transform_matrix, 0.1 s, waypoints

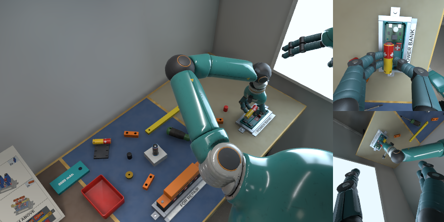R 363 -11 1237, 40 26 -88, -2 96 27, 126, tips 0 -75 146, 12 74 147, -12 74 147. L 484 58 858, 12 -10 -99, -65 -76 0, 16, tips 0 16 145, 12 -17 146, -12 -17 147. Base. Camera -329 355 1766, 66 4 -75, 7 -100 0
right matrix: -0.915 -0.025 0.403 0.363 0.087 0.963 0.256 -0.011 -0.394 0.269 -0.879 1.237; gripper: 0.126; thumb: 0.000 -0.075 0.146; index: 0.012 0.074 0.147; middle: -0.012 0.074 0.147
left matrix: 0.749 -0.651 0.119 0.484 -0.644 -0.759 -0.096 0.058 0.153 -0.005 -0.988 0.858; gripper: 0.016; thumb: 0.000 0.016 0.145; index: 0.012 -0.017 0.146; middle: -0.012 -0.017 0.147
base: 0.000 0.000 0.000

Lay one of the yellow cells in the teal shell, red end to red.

right matrix: -0.919 -0.020 0.393 0.364 0.088 0.963 0.254 -0.012 -0.384 0.268 -0.884 1.237
left matrix: 0.751 -0.650 0.120 0.483 -0.643 -0.760 -0.096 0.060 0.154 -0.005 -0.988 0.855; gripper: 0.003; thumb: 0.000 0.007 0.142; index: 0.012 -0.011 0.144; middle: -0.012 -0.009 0.144
base: 0.000 0.000 -0.001
